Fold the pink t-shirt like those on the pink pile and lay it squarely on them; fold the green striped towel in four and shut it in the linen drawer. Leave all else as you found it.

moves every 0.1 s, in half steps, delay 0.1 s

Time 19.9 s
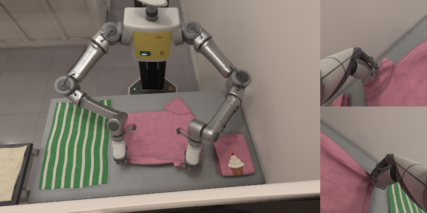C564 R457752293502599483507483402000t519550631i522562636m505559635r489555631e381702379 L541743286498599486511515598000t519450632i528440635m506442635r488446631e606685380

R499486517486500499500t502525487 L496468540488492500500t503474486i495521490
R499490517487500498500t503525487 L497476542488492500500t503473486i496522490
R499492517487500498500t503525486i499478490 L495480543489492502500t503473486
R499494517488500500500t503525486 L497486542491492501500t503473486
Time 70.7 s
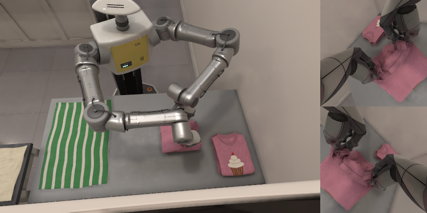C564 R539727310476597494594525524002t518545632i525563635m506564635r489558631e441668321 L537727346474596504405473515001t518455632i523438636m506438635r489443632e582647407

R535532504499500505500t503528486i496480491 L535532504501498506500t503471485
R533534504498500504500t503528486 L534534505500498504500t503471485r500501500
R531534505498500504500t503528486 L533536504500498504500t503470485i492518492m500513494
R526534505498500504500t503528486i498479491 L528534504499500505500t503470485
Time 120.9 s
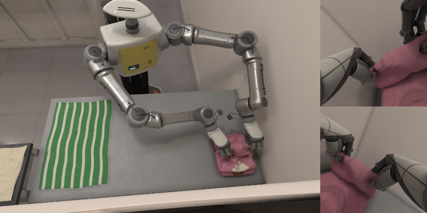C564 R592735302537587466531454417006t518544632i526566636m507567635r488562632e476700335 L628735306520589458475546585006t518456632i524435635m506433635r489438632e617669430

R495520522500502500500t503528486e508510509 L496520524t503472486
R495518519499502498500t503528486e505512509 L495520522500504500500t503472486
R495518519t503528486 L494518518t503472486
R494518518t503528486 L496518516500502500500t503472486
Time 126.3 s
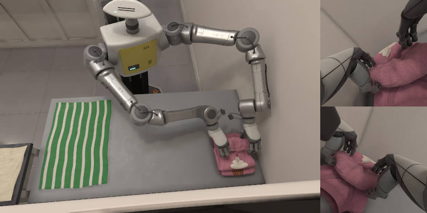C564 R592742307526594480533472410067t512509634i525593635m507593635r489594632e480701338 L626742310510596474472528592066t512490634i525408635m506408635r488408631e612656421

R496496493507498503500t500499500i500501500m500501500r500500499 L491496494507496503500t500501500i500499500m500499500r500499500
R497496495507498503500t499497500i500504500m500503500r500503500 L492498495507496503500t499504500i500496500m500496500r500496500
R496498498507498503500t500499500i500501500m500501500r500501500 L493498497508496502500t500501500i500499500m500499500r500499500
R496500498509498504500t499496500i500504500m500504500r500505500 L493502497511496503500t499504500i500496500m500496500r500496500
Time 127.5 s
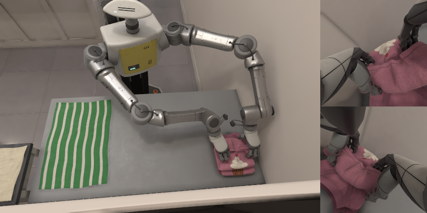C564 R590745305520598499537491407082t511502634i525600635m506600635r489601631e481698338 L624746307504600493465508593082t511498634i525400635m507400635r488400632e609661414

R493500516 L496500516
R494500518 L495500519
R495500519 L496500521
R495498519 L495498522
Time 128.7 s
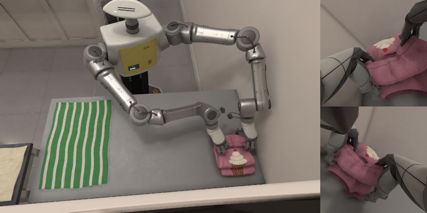C564 R589746315520598498537491407083t511502634i525600635m506601635r489601631e479700337 L623746318505600492465509593082t511498634i525400635m507400635r488400632e611655421

R494496520 L495498522
R494496520 L494496520
R494496520 L493494519
R497496514 L494496513
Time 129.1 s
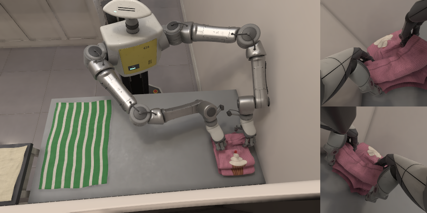C564 R588745319520598498537491407083t511502634i525600635m506601635r489601631e479701337 L623746322505600492465509593082t511498634i525400635m507400635r488400632e612653424

L495498508
hold
hold
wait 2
R495496508 L496496509
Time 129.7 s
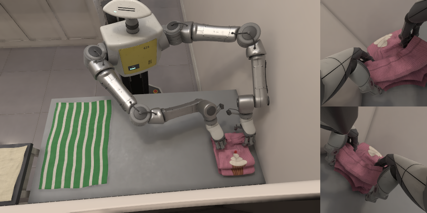C564 R588745320520598498537491407083t511502634i525600635m506601635r489601631e479701337 L623746323505600492465509593082t511498634i525400635m507400635r488400632e612652425

R495496515 L496496516
R495496522 L495494522
R496496524e504496502 L492494521
R495496522 L495496522
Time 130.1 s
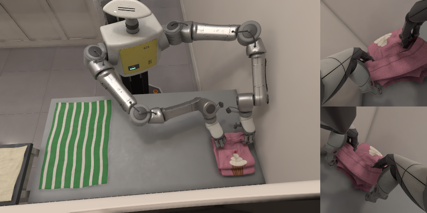C564 R588745323520598498537491407083t511502634i525600635m506601635r489601631e479701337 L623746326505600492465509593082t511498634i525400635m507400635r488400632e613651427

R494496520 L495496522
R495496522 L493496523
R494496525 L494496525
R495496526 L493496527
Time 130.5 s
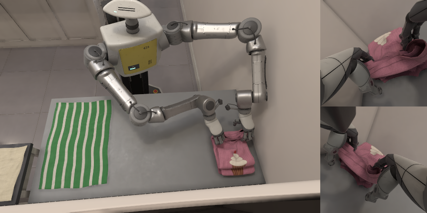C564 R587745327520598498537491407083t511502634i525600635m506601635r489601631e479701337 L622745331505600492465509593082t511498634i525400635m507400635r488400632e613650431

R495498526 L493498527
R495498526 L492498526
R493498527 L494498525e500492512
R495498526 L492498526
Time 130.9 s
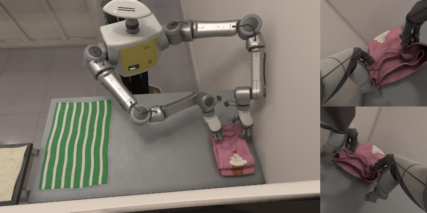C564 R587744333520598498537491407083t511502634i525600635m506601635r489601631e479702338 L622745336505600492465509593082t511498634i525400635m507400635r488400632e614649435

R494498525 L492498526
R494500525 L493500527
R495500526 L493500527
R493500527 L492498526
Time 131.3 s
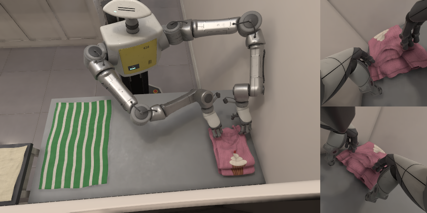C564 R586745338520598498537491407083t511502634i525600635m506601635r489601631e480703338 L621745341505600492465509593082t511498634i525400635m507400635r488400632e614647439

R494498525e508496505 L494498525
R495496522 L493496523
R495494522501500502500 L493496523
R495494522 L492494521503500501500
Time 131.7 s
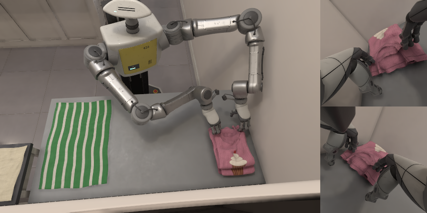C564 R585745343520598498537491407083t511502634i525600635m506601635r489601631e480703339 L620745346505600492465509593082t511498634i525400635m507400635r488400632e615647444

R494494520503500501500 L492494521e504506514
R494494518503500501500 L492494521503500501500e505510516
R494494518503500501500 L494494520503500501500e505512516
R496492516503500501500 L494494518504500502500
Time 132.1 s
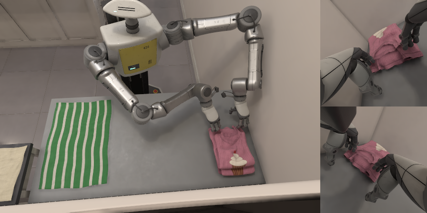C564 R585744346519598500537493407083t511502634i525600635m506601635r489601631e481703340 L619744350504600494465507593082t511498634i525400635m507400635r488400632e616647448

R496492516503500501500 L495494515
L495496510
L496496505502500499500
hold
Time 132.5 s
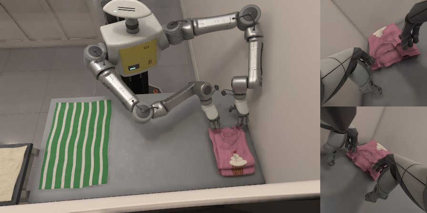C564 R584743349518598501537494407083t511502634i525600635m506601635r489601631e482703340 L619744352503600495465506593082t511498634i525400635m507400635r488400632e616648451

hold
hold
hold
R497492499t500501500i500499500m500499500r500499500 L497494499497500499500t500499500i500501500m500501500
R498488497497498499500t500502500i500498500m500498500 L498488497t500498500i500502500m500502500r500501500
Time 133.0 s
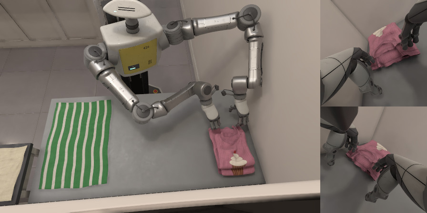C564 R584743349518598501537494407083t511502634i525600635m506601635r489601631e482703340 L619744352504600496465505593082t511498634i525400635m507400635r488400632e616648451

R498486492t500504500i499498500m500499500r500498500 L497484495497498499500t500496500m500501500r500502500
R498484492496498498500t500509500i499495500m500497500r500497500 L498484492496498498500t500491500i499505500m500503500r500503500
R498482489496498498500t500502500i500498500 L498484489496498498500t500498500i500502500
R500482488496498498500t500505500i500496500m500497500r500497500 L499482487496498498500t500495500i500504500m500503500r500503500
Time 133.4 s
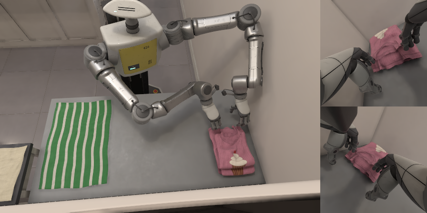C564 R584740347519598500538492408073t512508634i524596635m506598635r489598631e481702340 L619741351505600493464508593073t512492634i525404635m507402635r488402632e616647451

R500484484496498498500t500499500i500499500m500497500 L498480485496498498500t500501500i500501500m500503500
R500484481495498499500t500501500i500498500m500498500 L500482484495498499500t500499500i500502500m500502500r500501500
R501482478495498499500m500500501r500497500 L500482481495498499500m500501500r500503500
R501482478493498497500t500506500i500496500m500499500r500495500 L499484479495498499500t500494500i500504500m500501500r500505500
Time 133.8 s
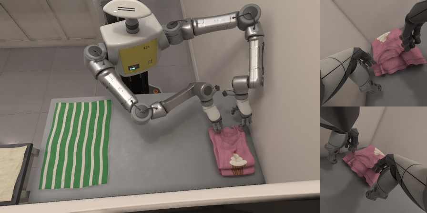C564 R585737343520598497539489409070t512508634i525594635m506595635r489596631e481700338 L620738347505599490463511592070t512491634i525406635m507405635r488404632e616647450

R502484476495498496500t500501500i500498500r500499500 L499484475493498497500t500499500i500502500r500501500
R501486471495498496500t501503500i500496500m500495500r500498500 L501486471493498497500t500497500i500504500m500505500r500502500
R503486463493498497500t500503500i500496500m500495500r500496500e495484491 L503486466493498497500t500497500i500504500m500505500r500505500
R503486458493498497500t501504500i500495500m500495500r500495500 L504486460493498497500t501496500i500505500m500505500r500505500
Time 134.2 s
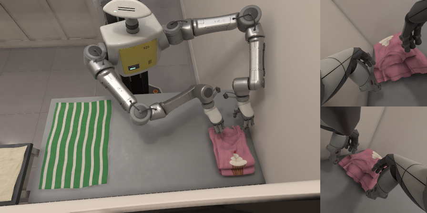C564 R586735338522597494540485410063t512512634i525590635m506592635r489592631e479698337 L621735341507599487462515591063t512488634i525410635m506408635r488408632e615646447

R506484452493498497500t501504500i500495500m500495500r500495500 L502486454493498497500t501496500i500505500m500505500r500505500
R505486447493500497500t501504500i500495500m500495500r500495500 L505484447493498497500t501496500i500505500m500505500r500505500
R507486442492500495500t501504500i500495500m500495500r500495500 L505486443491498496500t501496500i500505500m500505500r500505500
R507488439492498495500t501504500i500495500m500495500r500495500 L506488440491498496500t501496500i500505500m500505500r500505500e490504445
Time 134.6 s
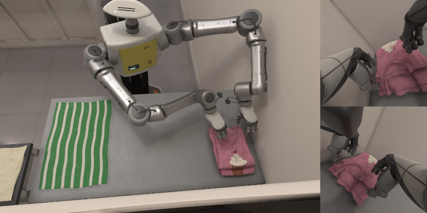C564 R588732327524597489541480411052t513517634i525584635m506586635r489585631e478695335 L622732331509598482461520590052t513483634i525416635m506415635r489415632e614647441

R508488436492498495500t501503500i500495500m500495500r500495500 L506488438492496498500t501496500i500505500m500505500r500505500
R506488438492498495500t501503500i500495500m500495500r500495500e500486496 L506486438492498498500t501496500i500505500m500505500r500505500
R507490439492498495500t501503500i500496500m500495500r500495500 L507492442493498497500t501496500i500505500m500505500r500505500
R509492441492498495500t501505500i500495500m500495500r500495500 L507492442492498495500t501496500i500505500m500505500r500505500
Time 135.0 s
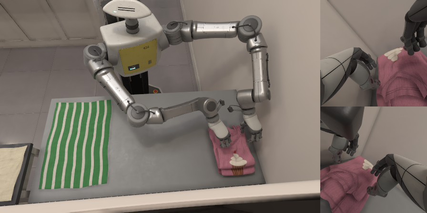C564 R590730314526595485541475413042t514521634i525578635m506580635r489579631e477694334 L624731318510597477460525588040t514478634i525422635m506421635r489421632e612648430

R506496445493498497500i500496500m500495500r500495500 L506494445492496495500t501496500i500505500m500505500r500505500
R505498447493498497500t501504500i500496500m500495500r500495500 L507496449492496498500t501496500i500505500m500505500r500505500
R505502450493498497500t501503500i500496500m500495500r500495500 L509502453493498497500t501496500i500504500m500505500r500505500
R506506452493498497500t501504500i500496500m500495500r500495500 L509504453493498497500t501495500i500505500m500505500r500505500
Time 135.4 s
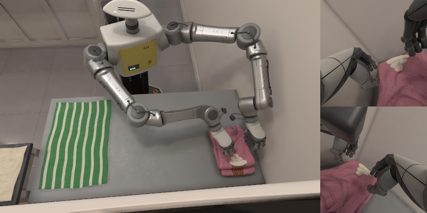C564 R592730302528594481542470414031t514526634i525572635m506573635r489573631e477693334 L626730306512596473458529586029t515473634i525429635m506427635r489428632e610650421

R507510454495498496500t501507500i500495500m500495500r500495500 L507510454492498495500i500504500m500505500r500505500
R508514455495498496500t501509501i500495500m500495500r500495500 L506514456493496497500t501495500i500505500m500505500r500505500
R505516462495498496500t502510501i500495500m500495500r500495500 L505516462495496496500t501493500i500505500m500505500r500506500
R504516467495498496500t501504500i500495500m500495500r500495500e514508512 L505516469495498496500t501491500i500505500m500505500r500505500
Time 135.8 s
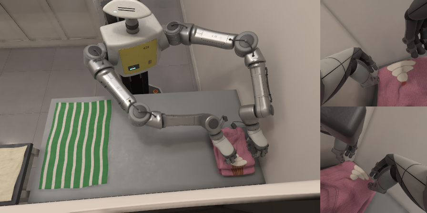C564 R595733292530593479543467416017t516534634i525566635m506567635r489566632e478694335 L629733297515594470457533584018t516468634i525434636m506434635r489434632e608655413

R502516476496498498500t501504500i500495500m500495500 L500516477t501496500m500504500
R501514486t501506498i500498499m500499499 L499516487t501496500i500502500
R499518494t501512497i499495498m500498499 L499518494499498498500t500497499i500503499m500502499
R497520495499500498500t500499500i500501500m501500500 L498518497t500500501i500501500m500501500
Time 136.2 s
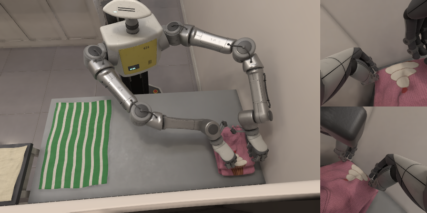C564 R596736287531592477544465417004t517541634i524561635m506562635r489562631e480696337 L630737292516594469457535583006t517461634i525439636m506438635r489438632e606659407

R496522498t500502500i500498500m500498500 L496522498t500499500i500501500
R495522499t500505498i500496499m500497499 L496524498t500495498i499503499m500502499r500505500
R496524500t501510496i499493498m500496499 L497524499t500499500i500499500m500499500r500500499
R497522499t499495502i501502501m500501501 L496522500m500499500r500499500
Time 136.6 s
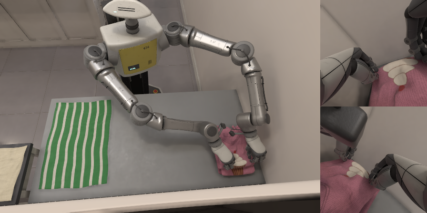C564 R596741286532592477544464417000t518546632i524558634m506560634r489562631e480699338 L630742291517593469457536583001t517458633i524441635m506440635r489440632e605663405

R497522502 L497522502
R496518500t499494502 L497520502r500499500
R497512502 L497510502t500501500
L495502503
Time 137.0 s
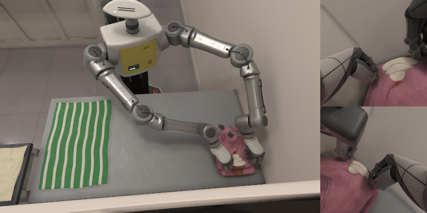C564 R596746286532592477544464417003t517541634i525561635m506561635r489562631e481702339 L630747291517593469457536583004t517459634i525439635m506439635r489438631e605666404

Rt500498500
hold
hold
R496502500 L497504502
R497504502t500498501 L497506502t500502500
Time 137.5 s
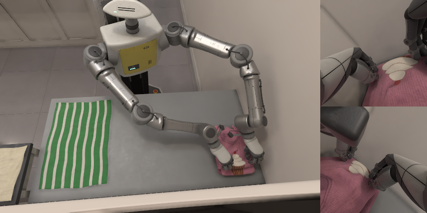C564 R596746286532592477544464417004t517540634i525561635m506561635r489562631e481702340 L630747291517593468457536583004t517460634i525439635m506439635r489438631e605666404

R497504502
L495500503t500502501
L495500503
Lt500498500i500502500m500501500r500503500
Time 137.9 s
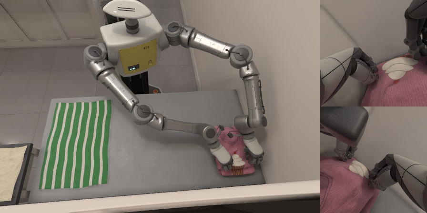C564 R596747286532592477543464417005t517540634i525561635m506561635r489562631e481703340 L630748291517593468457536583005t517460634i525439635m506439635r489438631e605667404

Lt500494498i499504499m500502500r500506500
Lt500495498i500503499r500506500
Lt500499500
R495500503 L497500502t499502501
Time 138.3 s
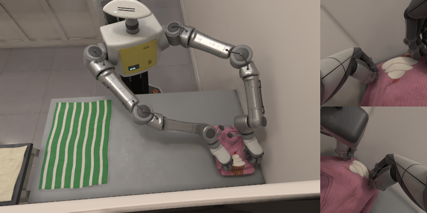C564 R596747286532592477543464417005t517540634i525561635m506561635r489562631e481703340 L630748291517593468457536583000t518456633i524442635m506440635r489443631e605667404

R495502503 L497502502i500499501
R496502500 Lr500501500
hold
Lr500501500
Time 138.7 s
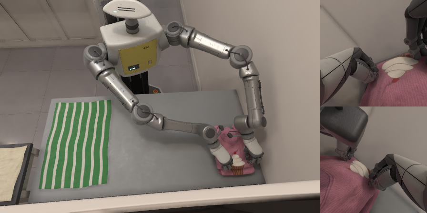C564 R596748286532592477543464417005t517540634i525561635m506561635r489562631e481703340 L630748291517593469457536583000t517457634i525441635m506441635r489445631e605668404

L495500503
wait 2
L498498504
hold
L497500502
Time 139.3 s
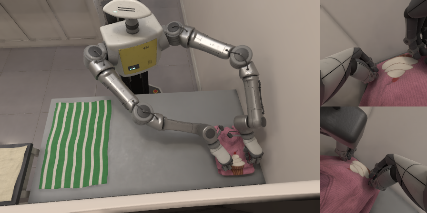C564 R596748286532592477544464417005t517540634i525561635m506561635r489562631e481703340 L630749291517593468457536583000t517457634i525441635m506441635r489446631e605668404

L497504502
hold
hold
hold
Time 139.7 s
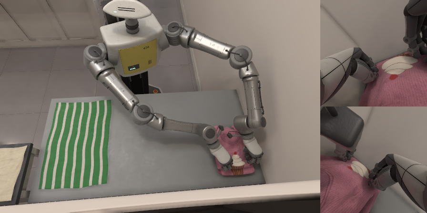C564 R596748286532592477543464417005t517540634i525561635m506561635r489562631e481703340 L630749291517593468457536583000t517457634i525441635m506441635r489446631e605668404

hold
hold
hold
Lt500502500
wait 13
Rt500499500
hold
hold
hold
hold
hold
hold
Rt500498500 L496498500
R497498499 L496498498
R497498495 L495500496
R497498495 L497500495
R496498493 L497500495
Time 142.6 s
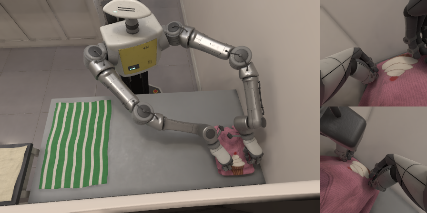C564 R596748286532592477544464417005t517539634i525561635m506561635r489562631e482703341 L630749290517593469457536583001t517458633i525441635m506441635r489446631e604668403

R496498493t500500501 L496498493
R498498492 L496498493
R498498492 L498498492
R496498493e512492509 L499500494
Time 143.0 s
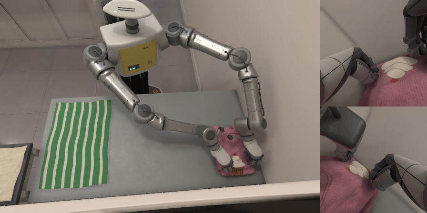C564 R596748284532592477544464417006t517539635i525561635m506561635r489562631e483703341 L630749288517593469457536583001t517458634i525441635m506441635r489446631e603669401

R496498493e511490507 L497500495
R496496493e511490507 L495500496e489506486
R495498496e511494510 L496500498e487508487
Rt500501499 Le493506488
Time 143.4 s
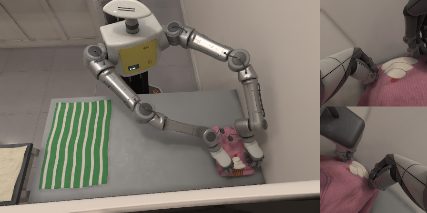C564 R596748282532592477544464417005t517539635i525561635m506561635r489562631e483701342 L630750287517593469457536583001t517458634i525442635m506441635r489446631e602669399

hold
hold
L495498503
hold
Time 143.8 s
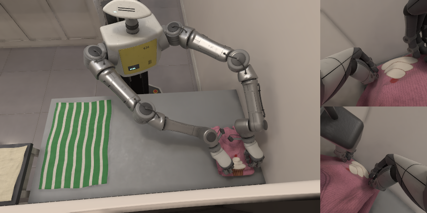C564 R596748282532592477543464417004t517540634i525561635m506561635r489562631e483701341 L630750286517593469457536583001t517459634i525442635m506441635r489446631e602669399

hold
hold
hold
Rt500499501
R495498503 L495500503
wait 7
Rt500500499
R497500502
R497504502 L495504503
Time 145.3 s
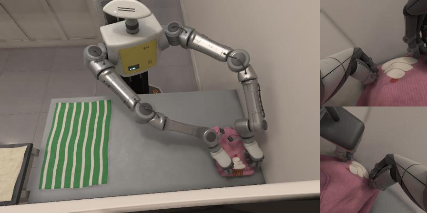C564 R596748282532592477543464417005t517540634i525561635m506561635r489562631e483701341 L630750286517593469457536583001t517459634i525442635m506441635r489446631e602669399

R495506503e510500508 L496506505
hold
Rt500499501 L497502502
hold
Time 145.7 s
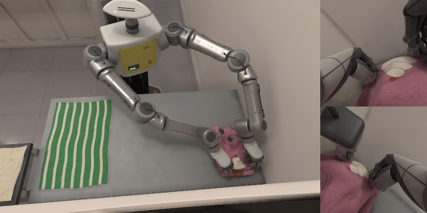C564 R596749282532592477544464417004t517540634i525561635m506561635r489562631e484700341 L630751286517593468457536583001t517458634i525442635m506441635r489446631e602670399

hold
hold
R497502502 L495502503
R497504502e511500510 L495504503
hold
